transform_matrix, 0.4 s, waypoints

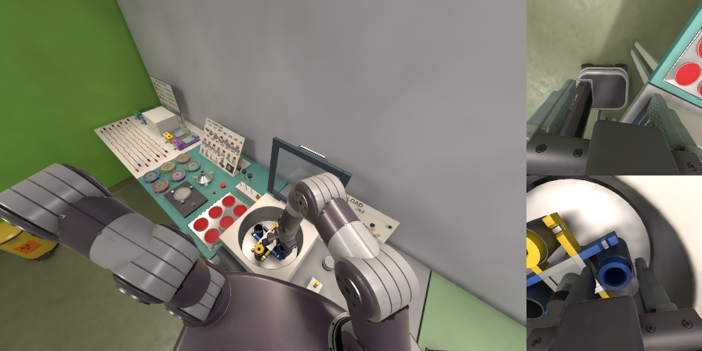R 330 15 943, -1 0 -100, -69 -73 1, 53. L 102 485 1067, 0 1 -100, 98 -18 0, 94. Base. Camera 18 24 1734, 66 18 -73, 26 -97 0
right matrix: 0.728 -0.685 -0.011 0.330 -0.685 -0.728 0.002 0.015 -0.009 0.006 -1.000 0.943; gripper: 0.053
left matrix: 0.177 0.984 0.000 0.102 0.984 -0.177 0.009 0.485 0.009 -0.002 -1.000 1.067; gripper: 0.094
base: 0.000 0.000 0.000

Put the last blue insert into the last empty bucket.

right matrix: 0.728 -0.685 -0.009 0.331 -0.686 -0.728 -0.008 0.013 -0.001 0.012 -1.000 0.968
left matrix: 0.177 0.984 0.001 0.102 0.984 -0.177 0.010 0.485 0.010 -0.001 -1.000 1.067
